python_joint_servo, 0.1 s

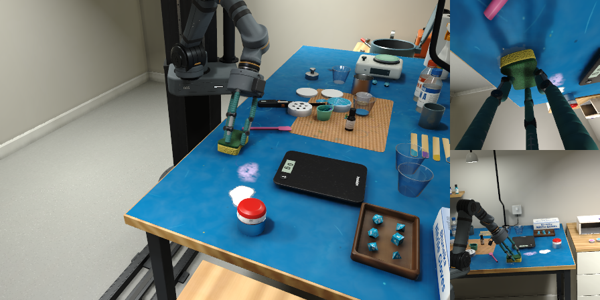R joints 3 -41 21 113 -59 50 59, 608 117 33, 45 -27 -85, 8 96 -26, 48. Torso joints 607. Base. Camera 1493 24 543, -85 7 -53, 8 100 0
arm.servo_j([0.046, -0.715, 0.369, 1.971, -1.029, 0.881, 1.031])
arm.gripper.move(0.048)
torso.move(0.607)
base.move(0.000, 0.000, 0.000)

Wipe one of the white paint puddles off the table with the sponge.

arm.servo_j([0.000, -0.684, 0.428, 1.874, -1.017, 0.920, 0.996])
arm.gripper.move(0.047)
